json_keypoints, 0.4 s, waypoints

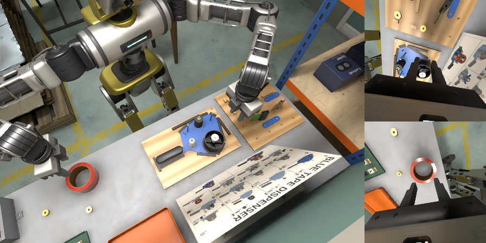R 264 -405 1005, 0 0 -100, -96 29 0, 44. L 466 148 1001, -1 -1 -100, 100 -9 -1, 30. Base. Camera 653 -209 1659, -38 26 -89, 61 79 -3
{"right": {"points": [264.0, -405.4, 1124.5, 294.9, -414.7, 1004.6, 233.5, -396.2, 1004.5]}, "left": {"points": [467.6, 149.7, 1120.6, 491.1, 146.2, 1000.4, 441.4, 150.6, 1000.9]}, "base": [0.0, 0.0, 0.000]}

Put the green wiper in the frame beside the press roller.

{"right": {"points": [263.6, -405.1, 1124.8, 295.1, -414.1, 1005.1, 233.6, -396.1, 1004.6]}, "left": {"points": [495.9, 255.7, 1113.0, 519.6, 247.5, 993.1, 472.2, 263.2, 993.0]}}
